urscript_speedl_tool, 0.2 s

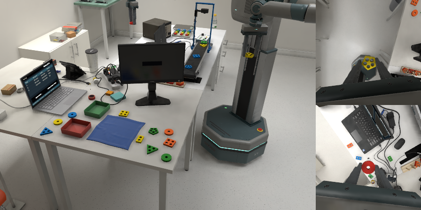R -199 652 2224, 0 100 0, 52 0 -86, 50. L 521 612 1475, 0 100 0, -100 0 0, 53. Base. Camera 970, 0 54 84, 100 0 0

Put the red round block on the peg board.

speedl(in_tool([-0.002, 0.000, 0.001, 0.00, 0.00, 0.00]), a=5) # right
rq_move(175) # right
speedl(in_tool([0.001, 0.001, 0.001, 0.00, 0.00, 0.00]), a=5) # left
rq_move(170) # left
set_base([-0.078, -0.120, 0.01])
